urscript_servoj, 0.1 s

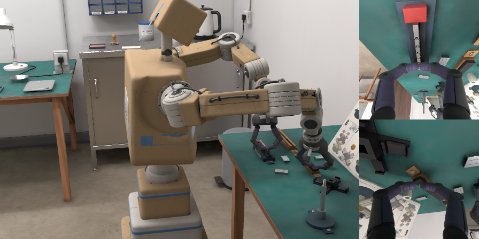R joints 110 36 -117 96 -48 7 12, 504 -204 23, 27 31 -91, -76 65 0, 13, tips 0 -15 130, 0 15 131. L joints 107 1 -108 88 -47 16 3, 384 -58 30, -4 -41 -91, 100 -2 -3, 0, tips 0 9 129, 0 -8 130. Torso joints 385. Base. Camera -156 -1520 729, 14 93 -35, 99 -16 -2
servoj([1.9206, 0.6353, -2.0341, 1.6684, -0.8365, 0.1203, 0.2112]) # right
rq_move(228) # right
set_thumb([0.000, -0.015, 0.130]) # right
set_index([0.000, 0.015, 0.131]) # right
servoj([1.8733, 0.0118, -1.8900, 1.5305, -0.8186, 0.2843, 0.0577]) # left
rq_move(255) # left
set_thumb([0.000, 0.009, 0.129]) # left
set_index([0.000, -0.008, 0.130]) # left
set_torso([0.385])
set_base([0.000, 0.000, 0.0000])

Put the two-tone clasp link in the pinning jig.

rq_move(227) # right
servoj([1.8679, 0.0192, -1.8940, 1.5359, -0.8151, 0.2779, 0.0531]) # left
set_thumb([0.000, -0.002, 0.122]) # left
set_index([0.000, 0.010, 0.119]) # left
set_base([0.000, 0.000, 0.0001])
